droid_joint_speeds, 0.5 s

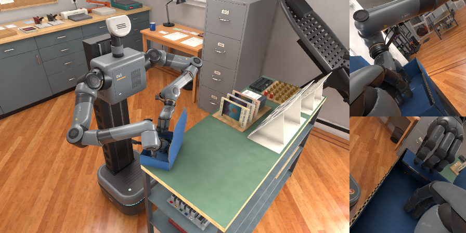R joints 34 49 -28 104 95 -89 -62, 503 -149 878, 1 1 -100, -31 95 1, 63, tips 17 6 123, 27 85 125, 6 85 124, -16 87 121. L joints 48 65 -73 140 28 -36 43, 414 -30 927, 14 -27 -95, -46 83 -30, 46, tips 17 -16 123, 26 -79 125, 6 -78 124, -15 -78 121. Torso joints 621. Base. Camera 1149 -771 1786, -53 61 -59, 75 67 1

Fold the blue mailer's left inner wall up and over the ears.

[0.00, 0.00, 0.00, 0.00, 0.00, 0.00, 0.00, 0.37, 0.000, 0.000, 0.000, 0.000, 0.000, 0.000, 0.000, 0.000, 0.000, 0.000, 0.000, 0.000, 0.40, -0.18, -0.13, -0.10, 0.54, -0.40, -0.13, 0.53, 0.000, 0.000, 0.000, 0.000, 0.000, 0.000, 0.000, 0.000, 0.000, 0.000, 0.000, 0.000, 0.000, 0.000, 0.000, 0.000]
